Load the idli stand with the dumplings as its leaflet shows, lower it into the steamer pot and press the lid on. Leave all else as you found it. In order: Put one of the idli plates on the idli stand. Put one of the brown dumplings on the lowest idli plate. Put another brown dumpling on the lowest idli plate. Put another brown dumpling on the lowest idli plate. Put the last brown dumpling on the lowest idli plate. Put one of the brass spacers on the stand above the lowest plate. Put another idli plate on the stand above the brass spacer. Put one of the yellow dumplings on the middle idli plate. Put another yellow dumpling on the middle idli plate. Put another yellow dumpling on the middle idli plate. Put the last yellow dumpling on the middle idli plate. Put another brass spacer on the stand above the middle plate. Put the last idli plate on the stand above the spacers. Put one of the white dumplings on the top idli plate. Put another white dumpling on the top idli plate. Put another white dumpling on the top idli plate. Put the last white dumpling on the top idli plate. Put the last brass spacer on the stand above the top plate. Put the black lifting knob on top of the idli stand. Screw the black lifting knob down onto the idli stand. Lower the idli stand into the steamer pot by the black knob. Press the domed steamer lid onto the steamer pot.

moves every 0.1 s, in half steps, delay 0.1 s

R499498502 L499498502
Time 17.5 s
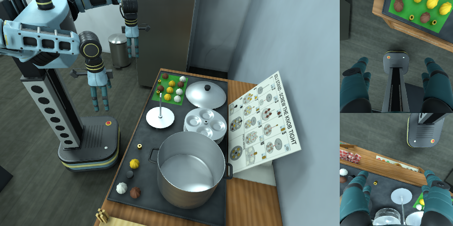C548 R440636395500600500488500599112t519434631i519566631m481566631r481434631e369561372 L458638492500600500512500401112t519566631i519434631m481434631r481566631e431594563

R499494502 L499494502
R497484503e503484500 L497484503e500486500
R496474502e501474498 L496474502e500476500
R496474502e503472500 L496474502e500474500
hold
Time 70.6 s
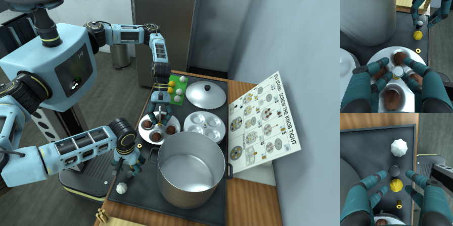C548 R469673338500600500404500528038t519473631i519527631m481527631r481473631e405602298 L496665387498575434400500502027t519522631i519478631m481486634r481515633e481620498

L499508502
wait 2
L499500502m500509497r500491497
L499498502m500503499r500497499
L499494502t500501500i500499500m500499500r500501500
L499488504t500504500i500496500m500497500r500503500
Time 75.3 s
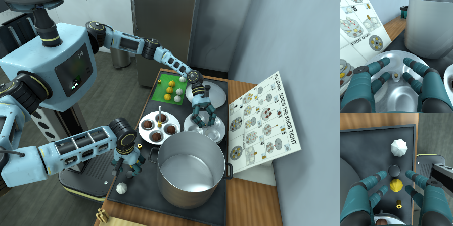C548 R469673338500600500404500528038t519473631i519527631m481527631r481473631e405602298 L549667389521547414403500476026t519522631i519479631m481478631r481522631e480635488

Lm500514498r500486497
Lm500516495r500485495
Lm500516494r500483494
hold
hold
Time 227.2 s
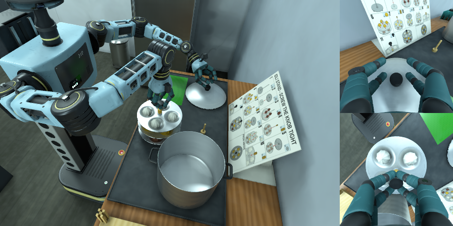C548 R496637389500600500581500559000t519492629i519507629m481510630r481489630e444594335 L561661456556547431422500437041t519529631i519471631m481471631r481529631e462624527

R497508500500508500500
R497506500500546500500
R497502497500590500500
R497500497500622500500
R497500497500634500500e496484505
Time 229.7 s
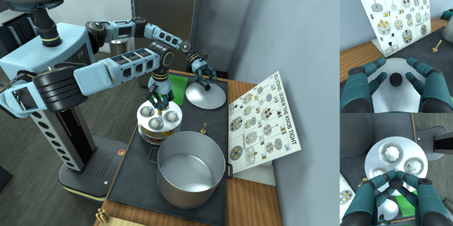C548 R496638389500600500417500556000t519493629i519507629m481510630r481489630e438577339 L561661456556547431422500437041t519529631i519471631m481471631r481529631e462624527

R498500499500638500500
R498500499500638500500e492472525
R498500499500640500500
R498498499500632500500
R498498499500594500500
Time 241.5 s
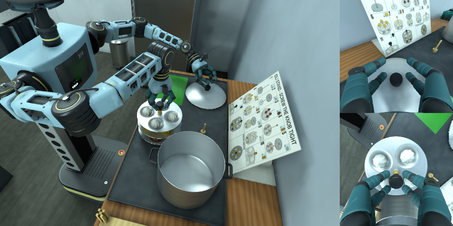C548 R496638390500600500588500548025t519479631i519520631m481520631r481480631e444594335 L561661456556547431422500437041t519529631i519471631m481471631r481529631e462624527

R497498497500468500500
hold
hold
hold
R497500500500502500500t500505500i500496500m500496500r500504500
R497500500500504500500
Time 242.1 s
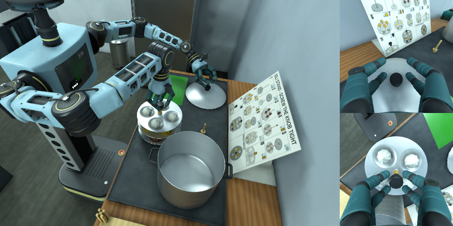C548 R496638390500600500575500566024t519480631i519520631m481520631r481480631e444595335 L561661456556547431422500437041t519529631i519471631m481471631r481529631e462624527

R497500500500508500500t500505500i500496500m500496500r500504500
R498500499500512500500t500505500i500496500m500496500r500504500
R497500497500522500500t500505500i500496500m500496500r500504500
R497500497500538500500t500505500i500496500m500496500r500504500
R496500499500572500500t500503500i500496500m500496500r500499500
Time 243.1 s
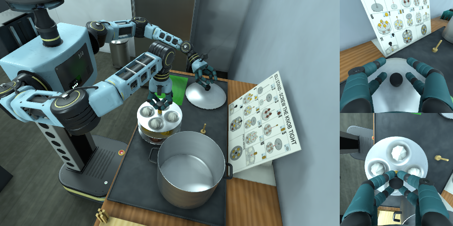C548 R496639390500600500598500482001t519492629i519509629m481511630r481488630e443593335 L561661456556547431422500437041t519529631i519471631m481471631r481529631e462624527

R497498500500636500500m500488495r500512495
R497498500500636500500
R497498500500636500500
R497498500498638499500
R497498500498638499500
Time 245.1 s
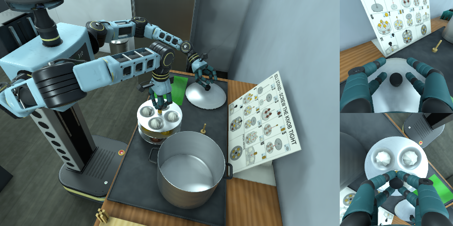C548 R496639390500600500458500591000t519492629i519508629m481510630r481490630e438576340 L561661456556547431422500437041t519529631i519471631m481471631r481529631e462624527

R498496499500636500500
R498496499500630500500e489472525
R498496499498592499500
hold
hold
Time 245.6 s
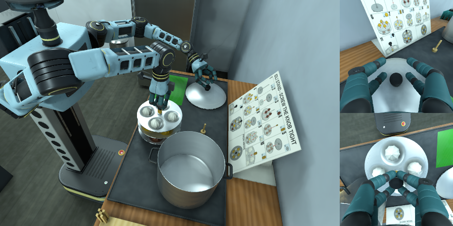C548 R496639390500600499545501589000t519492629i519508629m481510630r481489630e435570345 L561661456556547431422500437041t519529631i519471631m481471631r481529631e462624527

R498496499501504498500
hold
hold
hold
R497496500500496500500t499504499i500493497m500491496r500510496
R497496500500492500500t499498501i500501500m500498499r500502499
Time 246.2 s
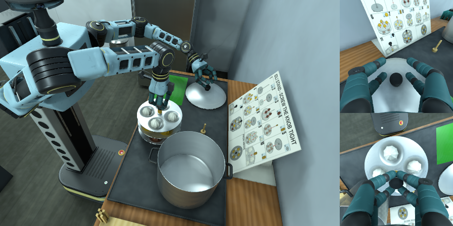C548 R496639390500600500546500589000t519492629i519508629m481510630r481489630e435570345 L561661456556547431422500437041t519529631i519471631m481471631r481529631e462624527

R498496499500480500500t499490502i500509502m500507501r500494501
R498496499500464500500t499488502i500512502m500510501r500491501
R498498499500426500500t499488501i500513501m500511501r500491500
R497500497500390500500i500508501m500506501r500494500
R497502497500364500500t500498500i500503500r500498500
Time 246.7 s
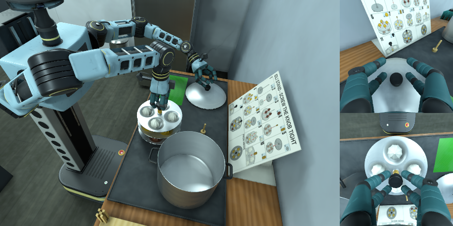C548 R496638390500600500518500598023t518480631i519519631m481519631r481481631e436571344 L561661456556547431422500437041t519529631i519471631m481471631r481529631e462624527

R496500499500356500500t500501500
R496500499500352500500i500499500
R496500499500352500500m500499500
R498500499500352500500
R498498499500352500500
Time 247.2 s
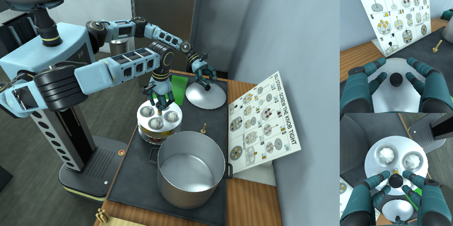C548 R496638390500600500422500562024t518480631i519520631m481520631r481480631e438578339 L561661456556547431422500437041t519529631i519471631m481471631r481529631e462624527

R498498499500352500500e509524492
R496498499500352500500
R496500499500352500500
R497500497500352500500
R497500497500352500500
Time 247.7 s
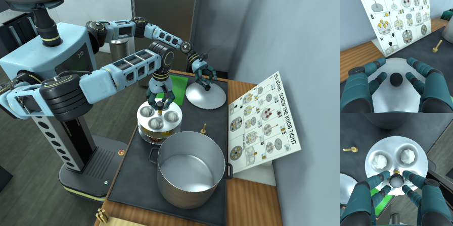C548 R496638390500600500409500458024t518480631i519520631m481520631r481480631e440583337 L561661456556547431422500437041t519529631i519471631m481471631r481529631e462624527

R498500499500352500500e508518499
R497498500500352500500
R497500500500352500500
R496498499500352500500
R497500497500352500500
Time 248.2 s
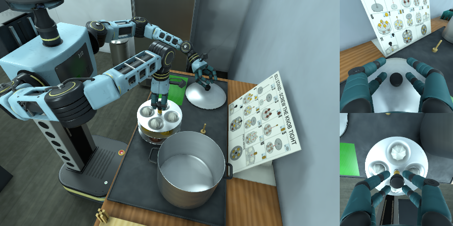C548 R496638390500600499497499400024t518480631i519520631m481520631r481480631e442587336 L561661456556547431422500437041t519529631i519471631m481471631r481529631e462624527

R497500497502352501500
R497500497502352501500
R498498499502352501500e504512501
R498498499500352500500
R497498500500352500500
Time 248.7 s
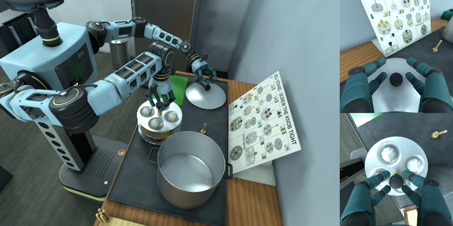C548 R496638390500600500588500453024t518480631i519520631m481520631r481480631e443592335 L561661456556547431422500437041t519529631i519471631m481471631r481529631e462624527

R496500499500352500500
R496500499500352500500
R497500497500360500500
R498498499500400500500
hold
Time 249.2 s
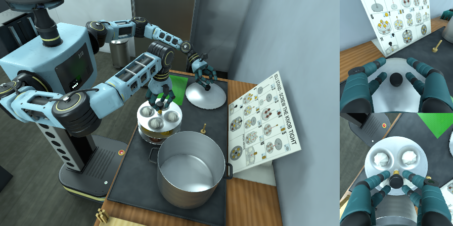C548 R496638390500600500583500555024t518480631i519520631m481520631r481480631e444595335 L561661456556547431422500437041t519529631i519471631m481471631r481529631e462624527

R497500500500482500500
hold
hold
hold
R497500497500502500500t500505500i500496500m500495500r500505500
R497500497500504500500
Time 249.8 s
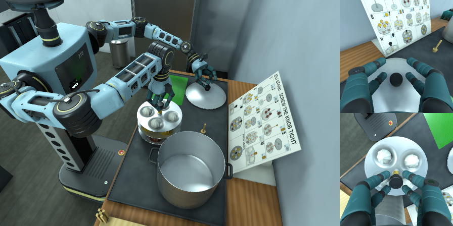C548 R496639390500600500575500567024t518480631i519520631m481520631r481480631e444596335 L561661456556547431422500437041t519529631i519471631m481471631r481529631e462624527

R497500497500508500500t500505500i500496500m500495500r500505500
R497500497500512500500t500505500i500496500m500494500r500505500
R497498497500522500500t500505500i500496500m500495500r500505500
R497498500500538500500i500496500m500496500r500505500
R497498500500572500500t500499500i500496500m500499500
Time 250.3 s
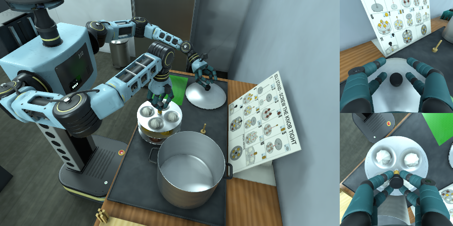C548 R496639389500600500581500559010t518487631i519514631m481513632r481487631e444596335 L561661456556547431422500437041t519529631i519471631m481471631r481529631e462624527

R497500500501604498500t500504498i500496498m500493497r500505498e499484504
R497500500501626498500t500508496i500492496m500488494r500509495
R496500499501634498500t500511496i500489495m500484493r500513494
R497498500500636500500i500489495r500513494
R498498499500636500500
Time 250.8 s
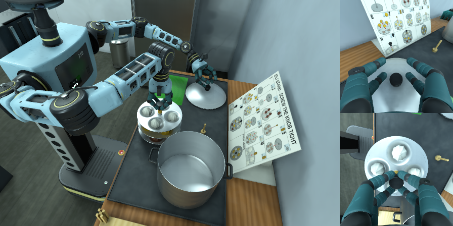C548 R496639390500600500598500482004t519490630i519510630m481510630r481490630e443593335 L561661456556547431422500437041t519529631i519471631m481471631r481529631e462624527

R497496500500636500500i500489495m500486494
R497496500500636497500
R497498500500638497500
R497498500501638498500e496478507
R497496497500638500500
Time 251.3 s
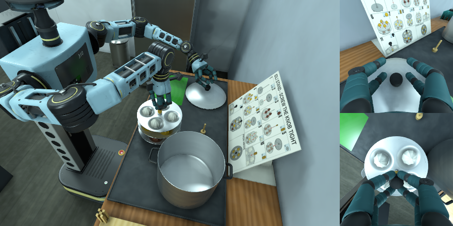C548 R496639390500600500536500407003t519491630i519510629m481510630r481490630e443590335 L561661456556547431422500437041t519529631i519471631m481471631r481529631e462624527

R498496499500636500500
R497496500500636500500
R497496500500636500500
R497496500500636500500
R496496499498638499500
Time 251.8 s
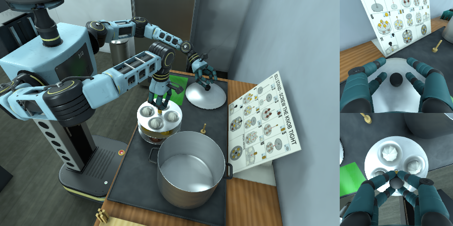C548 R496639390500600500439500421003t519491630i519510629m481510630r481491630e441586336 L561661456556547431422500437041t519529631i519471631m481471631r481529631e462624527

R496496499498638499500
R496496499498636499500e494476510
R497496500500636500500
R497496500501636498500
R497496497501638498500
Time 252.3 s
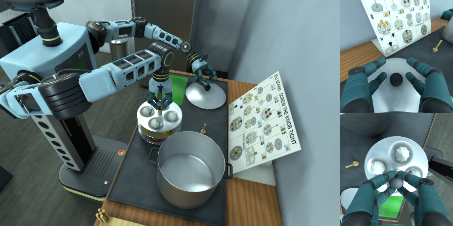C548 R496639390500600500401500510003t519491630i519510629m481509630r481491630e440582337 L561661456556547431422500437041t519529631i519471631m481471631r481529631e462624527

R497496497500638500500e491476516
R497496500500636500500
R497496500500636500500
R497496500500636500500
R497496497500638500500
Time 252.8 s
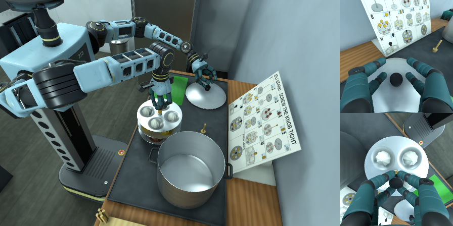C548 R496639390500600500457500590003t519491630i519510629m481509630r481491630e438577340 L561661456556547431422500437041t519529631i519471631m481471631r481529631e462624527

R496496499500638500500
R497496500500630500500
R497496500500590500500
R497496500500548500500
hold
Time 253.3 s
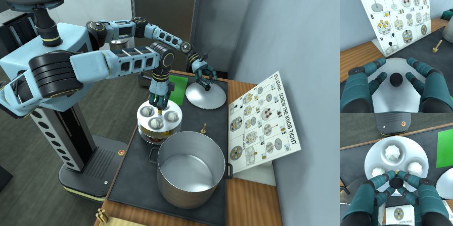C548 R496639390500600500542500591002t519491630i519509629m481509630r481491630e436572344 L561661456556547431422500437041t519529631i519471631m481471631r481529631e462624527

hold
hold
hold
R496496499501496498500t500506497i500491496m500489495r500510495
R496496499501492498500t500499499i500499499m500497498r500502498
R496496499500482500500t500492500i500507501m500507500r500493500
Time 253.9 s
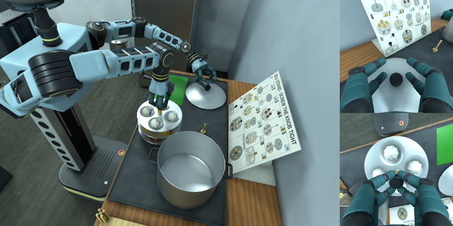C548 R496639390500600500544500590003t519490630i519510629m481509630r481490630e436572344 L561661456556547431422500437041t519529631i519471631m481471631r481529631e462624527

R496496499500464500500t499490501i500510502m500511501r500490501
R496496499500426500500t499490502i500511502m500512501r500490502
R497498497500390500500i500507501r500493501e509518489
R498500499500366500500t500498500i500503500m500503500r500497500
R500500497500356500500
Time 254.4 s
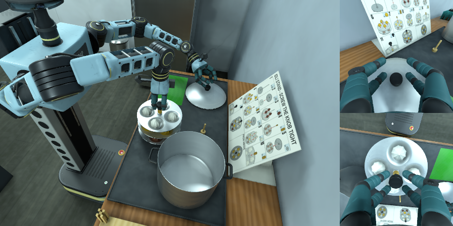C548 R496638390500600500498500600025t518479632i519520631m481521631r481480631e436573342 L561661456556547431422500437041t519529631i519471631m481471631r481529631e462624527

R498500499500352500500m500499500r500501500
R496500499500352500500
R496500499500352500500
R497500497500352500500
R498500499500352500500
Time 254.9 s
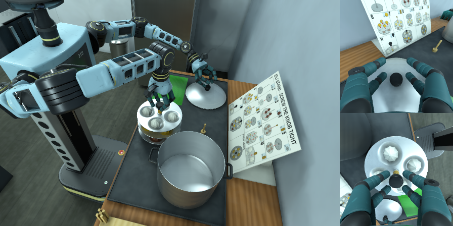C548 R496639390500600500410500543025t518480631i519521631m481520631r481480631e439579339 L561661456556547431422500437041t519529631i519471631m481471631r481529631e462624527

R498498499500352500500e508522494
R497498500500352500500
R496498499500352500500
R497500497500352500500
R497500497501352498500
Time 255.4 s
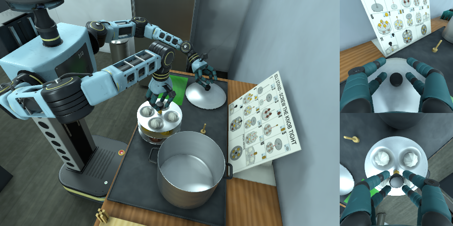C548 R496638390500600499421500439025t518480631i519521631m481520631r481480631e441584337 L561661456556547431422500437041t519529631i519471631m481471631r481529631e462624527

R498500499500352500500e505516497
R497500500500352500500
R497498500500352500500
R496500499502352501500
R497498497502352501500
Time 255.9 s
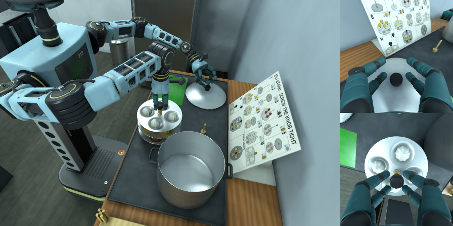C548 R496639390500600499520499402025t518480631i519521631m481520631r481480631e442588336 L561661456556547431422500437041t519529631i519471631m481471631r481529631e462624527

R497500497500352500500
R498500499500352500500
R498500499500352500500
R498498499500352500500e504512501
R497498497500352500500
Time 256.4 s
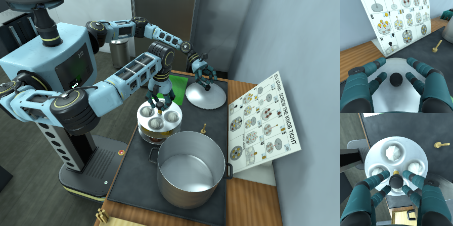C548 R496639390500600500596500474025t518480631i519521631m481520631r481480631e443593335 L561661456556547431422500437041t519529631i519471631m481471631r481529631e462624527

R496498499500350500500
R496500499500358500500
R498500499500400500500
hold
hold
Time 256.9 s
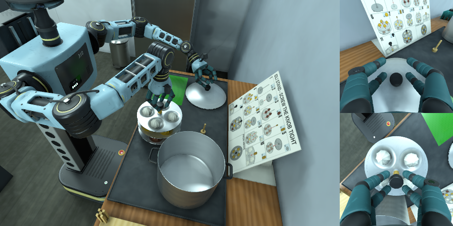C548 R496639390500600500577500564025t518480631i519521631m481520631r481480631e444596334 L561661456556547431422500437041t519529631i519471631m481471631r481529631e462624527

R496498499500496500500
hold
hold
R497500497500504500500t500504500i500495500m500495500r500505500
R497502497500506500500
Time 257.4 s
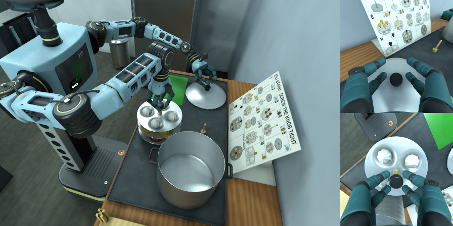C548 R496639390500600500574500567025t518480631i519520631m481520631r481480631e444596334 L561661456556547431422500437041t519529631i519471631m481471631r481529631e462624527

R497502500500508500500t500504500i500495500m500495500r500505500
R497500500500510500500t500504500i500495500m500495500r500505500
R497500500500522500500t500504500i500495500m500495500r500505500
R497500497500538500500t500504500i500495500m500495500r500501500
R497500497500568500500t500504500m500499500
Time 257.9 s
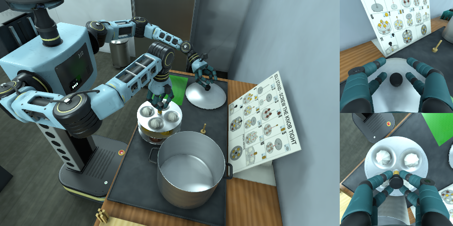C548 R496639390500600500581500559011t518486631i519513631m481513631r481487631e444596335 L561661456556547431422500437041t519529631i519471631m481471631r481529631e462624527

R496498499500596500500t500503499i500495498m500494497r500507497e497486503
R497498500500616500500t500506497i500489495m500487494r500513495
R497498500500624500500t500511495i500482491m500480490r500520491
R496498499501626498500t500513494i500479489m500477489r500523489
R496498499500626497500t500512494i500480489m500478488r500522488
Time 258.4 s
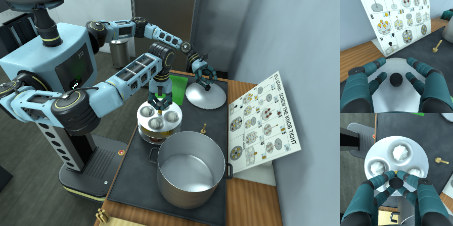C548 R496639390499600500599501488001t519491629i519508630m481510630r481491630e444594335 L561661456556547431422500437041t519529631i519471631m481471631r481529631e462624527

R496498499498626499500t500511494i500480489r500522488
R497496500500626500500
R497496500501626498500t499510495e496484505
R496496499501626498500
R496496499501626498500
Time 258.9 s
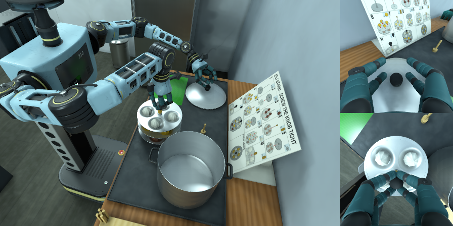C548 R496639390500600500540500408000t519494628i519507630m481509630r481491630e442590335 L561661456556547431422500437041t519529631i519471631m481471631r481529631e462624527

R496496499500626500500
R496496502500624500500
R496496502498622499500
R497496500498606499500e496482507
R496496499498590499500
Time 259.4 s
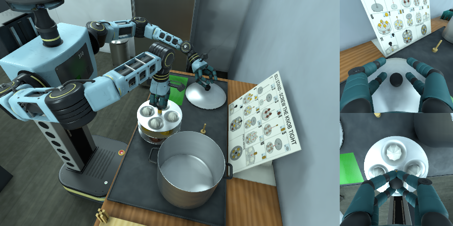C548 R496639390500600500459500409000t519494628i519507630m481509630r481491630e442588336 L561661456556547431422500437041t519529631i519471631m481471631r481529631e462624527

R496496499501576498500
R496496499501570498500t499507497i500484491m500482491r500518490
R497496500500568500500t499505499i500487494m500485494r500515493
R497496500500568500500m500485493
R497496500500568500500t499506497i500486493m500484492r500516492
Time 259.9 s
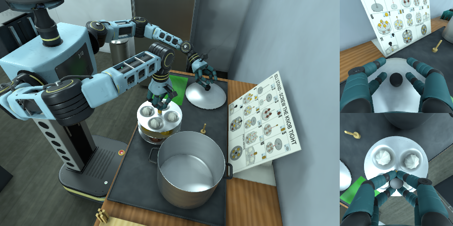C548 R496639390500600500417500445000t519493629i519507630m481509630r481491630e441585336 L561661456556547431422500437041t519529631i519471631m481471631r481529631e462624527

R497498500500570500500t499507497i500485492m500483491r500517491
R497498500500570500500
R497498500500570500500t499503499i500491496m500488495r500512495
R497498497498568499500i500490495m500487494r500513494e495484509
R497498497498566499500t499505498i500488494m500486493r500514493
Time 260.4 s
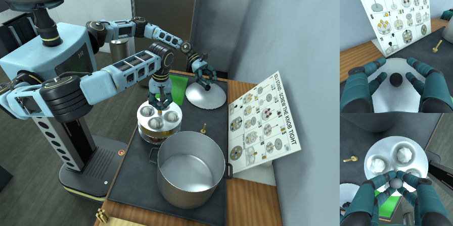C548 R496639390500600500400500499000t519492629i519507630m481509630r481491630e440583337 L561661456556547431422500437041t519529631i519471631m481471631r481529631e462624527

R497498500500554500500t499506497i500487493m500485492r500515492
R497496500500540500500i500488494m500485493r500515493
R498500499500500500500
Rt499505498
R497498497
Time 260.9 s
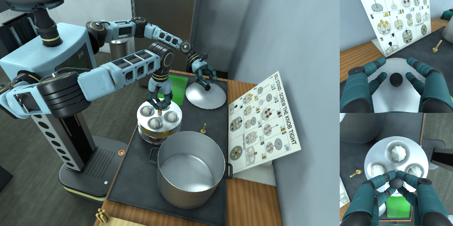C548 R496639390500600500402500519000t519493629i519507630m481509630r481491630e439581338 L561661456556547431422500437041t519529631i519471631m481471631r481529631e462624527

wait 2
Rm500486494r500514494
R500500497t499503499i500492496m500490496r500511496
R501502498500504500500
R501504498500522500500i500491496m500489495r500512495
R500504497500544500500t499504498i500489495m500487494r500513494
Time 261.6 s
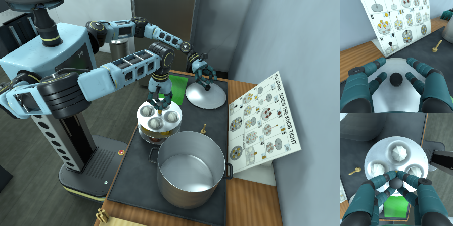C548 R496639390500600500401500517000t519493629i519508630m481509631r481491631e440582338 L561661456556547431422500437041t519529631i519471631m481471631r481529631e462624527

R500504497500558500500i500488495m500486494r500513494
R500504497500566500500t499505498r500513494
R498506499500568500500i500488494m500485493
R498506499500568500500t499506498r500514494
R500506497500568500500
